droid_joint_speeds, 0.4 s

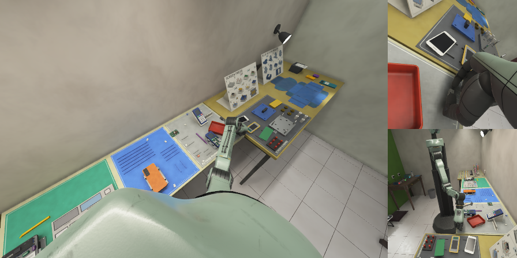R joints -20 29 72 -23 -72 40, 736 177 4, -1 0 -100, 95 -32 -1, 8, tips 22 37 128, 24 76 131, 8 52 90, -14 48 80. Torso joints 614. Base. Head 40 52. Camera 88 49 805, 47 40 -78, 64 -76 0

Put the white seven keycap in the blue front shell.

[0.00, 0.00, -0.01, 0.00, 0.00, 0.00, 0.96, 0.000, 0.007, -0.002, 0.000, -0.008, -0.004, 0.000, 0.001, -0.003, 0.000, 0.000, 0.000, 0.000, 0.000, 0.000, 0.000, 0.00, 0.00]
